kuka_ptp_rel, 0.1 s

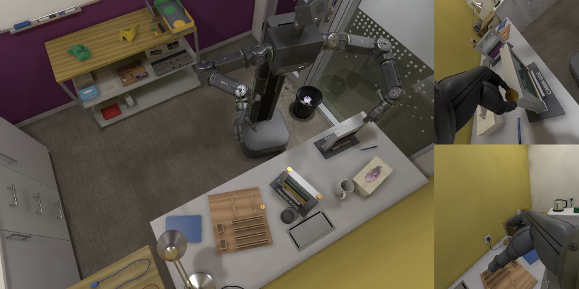R joints 90 85 -72 119 37 -60 118, 562 -402 1296, 80 28 -53, 47 -84 27, 81, tips 13 -10 103, 18 89 104, 3 90 105, -11 90 102, -24 88 86. L joints 46 77 -55 90 114 -62 -63, 469 390 988, -1 0 -100, -46 89 0, 14, tips 12 -20 104, 13 -57 105, 6 -37 55, -9 -35 50, -19 -35 45. Torso joints 802. Base. Camera 1046 -633 2291, -43 8 -90, 22 98 -2

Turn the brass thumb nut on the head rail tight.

L: PTP_REL {A1 -0.68, A2 2.22, A3 -0.98, A4 4.70, A5 -9.27, A6 5.71, A7 17.42}
L: GRIP(17.3)
